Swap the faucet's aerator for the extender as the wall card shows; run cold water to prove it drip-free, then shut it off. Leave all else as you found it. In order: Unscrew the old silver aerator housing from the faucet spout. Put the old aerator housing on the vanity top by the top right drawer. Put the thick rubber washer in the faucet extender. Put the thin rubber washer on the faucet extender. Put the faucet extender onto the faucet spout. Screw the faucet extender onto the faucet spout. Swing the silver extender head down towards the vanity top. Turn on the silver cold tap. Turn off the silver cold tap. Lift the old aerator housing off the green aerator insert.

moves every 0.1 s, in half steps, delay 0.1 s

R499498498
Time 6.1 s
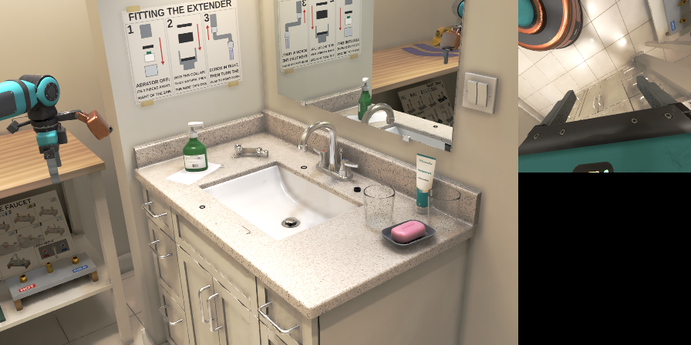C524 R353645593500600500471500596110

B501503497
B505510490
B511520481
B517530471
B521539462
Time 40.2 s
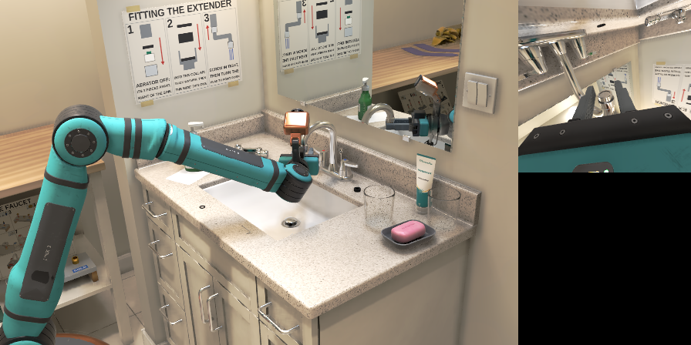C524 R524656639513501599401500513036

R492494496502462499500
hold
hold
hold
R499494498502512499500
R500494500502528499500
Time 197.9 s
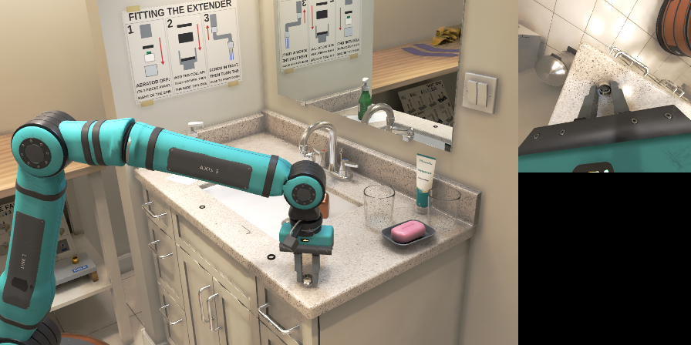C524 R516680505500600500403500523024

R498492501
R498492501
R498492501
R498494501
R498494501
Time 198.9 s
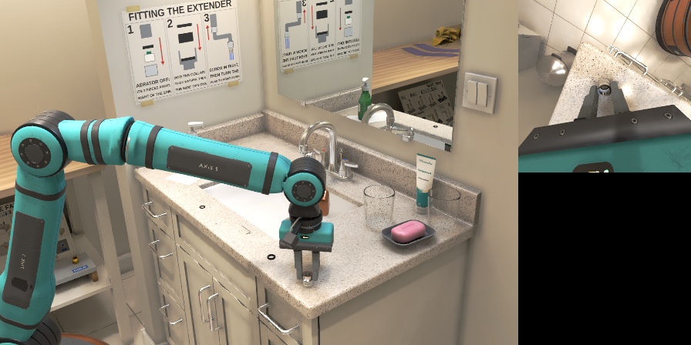C524 R516678505500600500403500523024

hold
hold
hold
hold
R497490499
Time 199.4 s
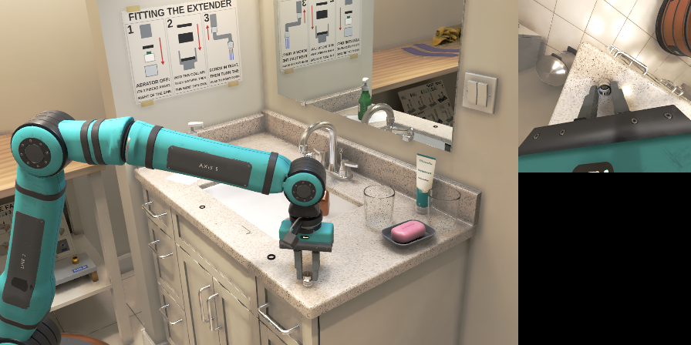C524 R516678505500600500403500523024

R498486501
R493480509
R486482520
R473484537
R465492549
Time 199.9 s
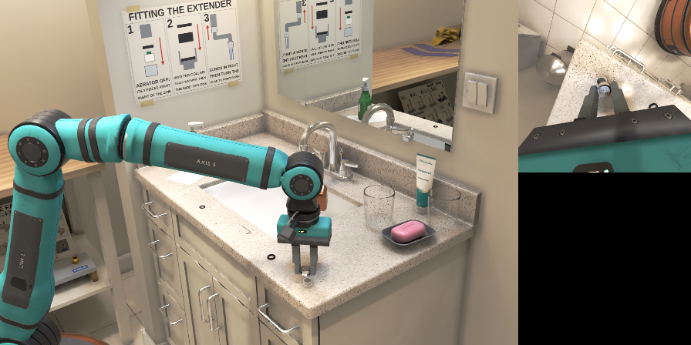C524 R514675507500600500403500523024

R460498555
R463502550
R471512538
R481522524
R490528512
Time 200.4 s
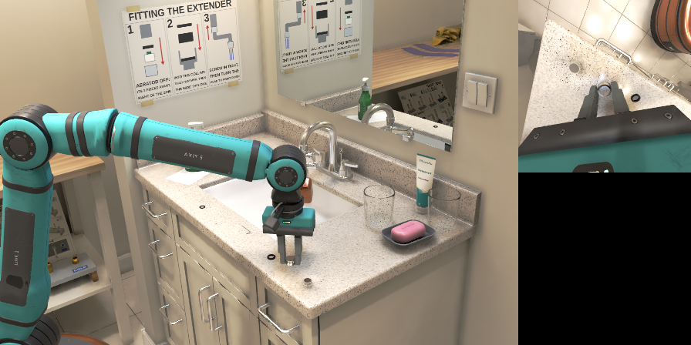C524 R507676518500600499403500523024

R495524504
R498516501
R497510499
hold
hold
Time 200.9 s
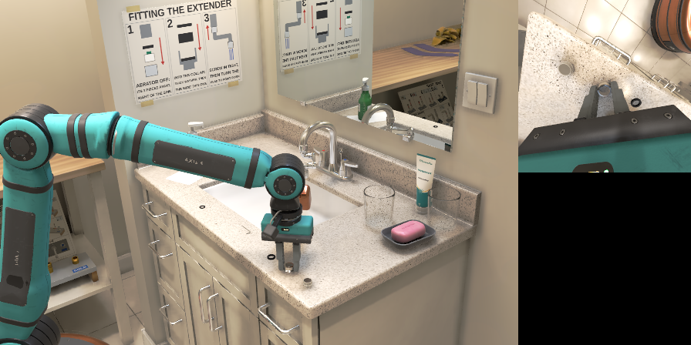C524 R506681519500600500403500523024

hold
R500498500499500498514
hold
hold
R497496499
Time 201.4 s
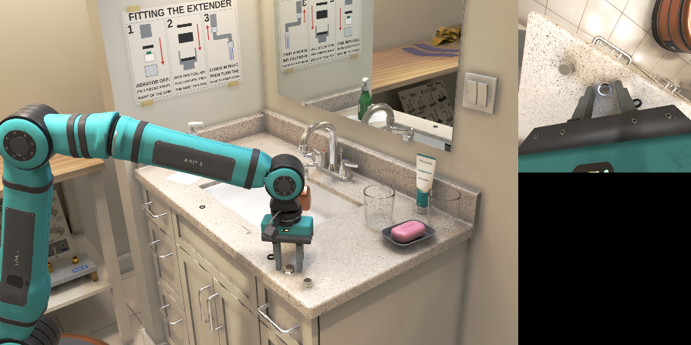C524 R506682519500600499403501523038

hold
hold
hold
R498496501
R498494501
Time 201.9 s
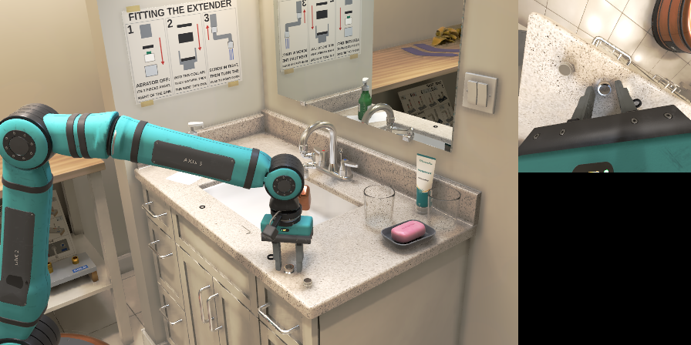C524 R506681519500600499403501523038

R498486501
R499478498500500500505
R497460499
R495442498500500500518
R490420495
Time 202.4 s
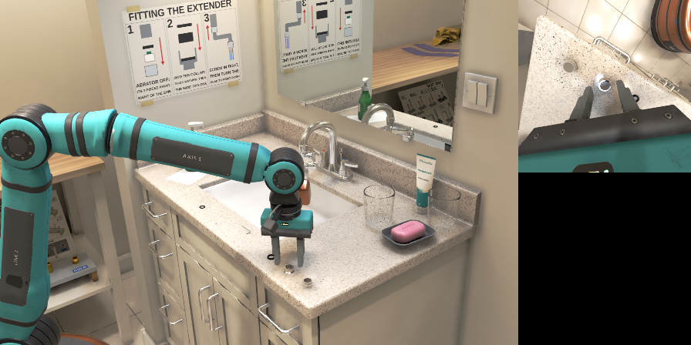C524 R506676519500600499403501523053

R486404490500500500521
R483396487
R481398488500500500509
R484418491
R487442494
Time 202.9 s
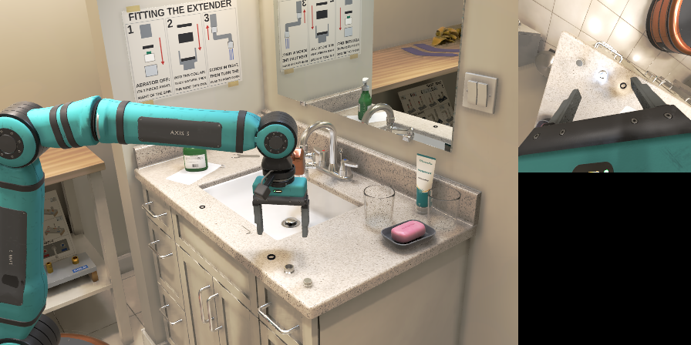C524 R503654517501600499403501523091

R492468496
hold
hold
hold
R498498501
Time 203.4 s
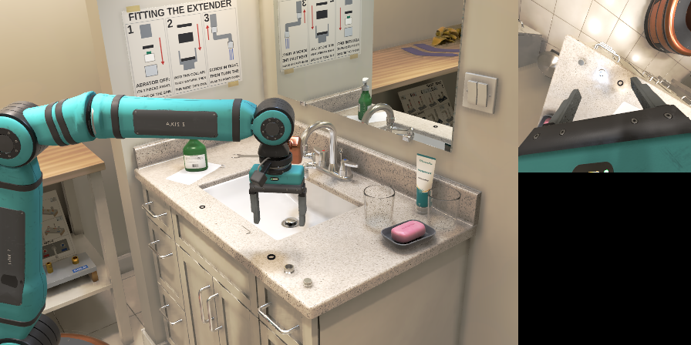C524 R502649516501600499403501523091

hold
hold
hold
hold
hold
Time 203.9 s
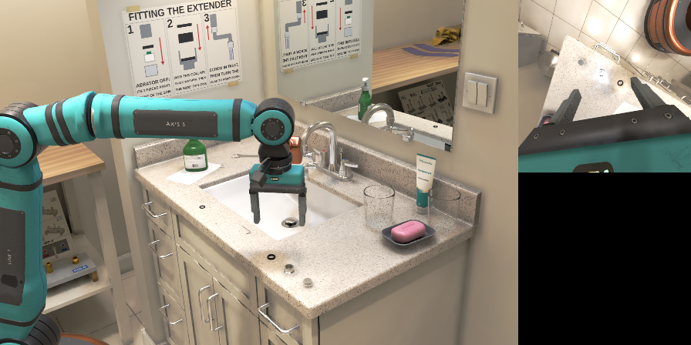C524 R502649516500600499403501523091

hold
hold
hold
hold
hold
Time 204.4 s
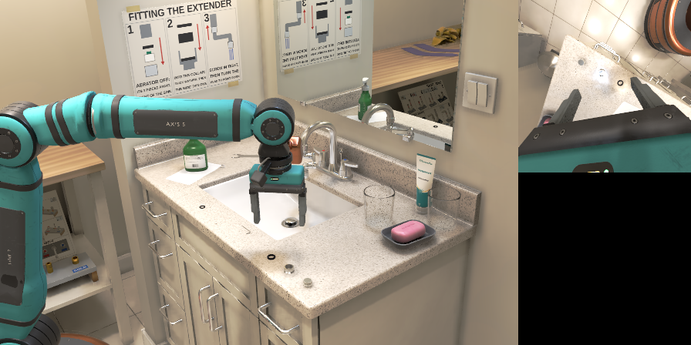C524 R502649516500600499403501523091

hold
hold
hold
hold
hold
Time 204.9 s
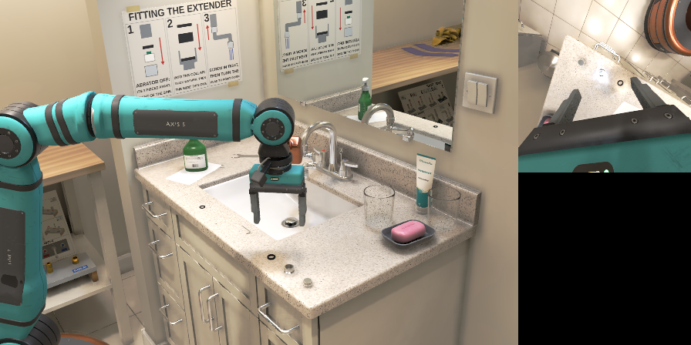C524 R502649516500600499403501523091

done
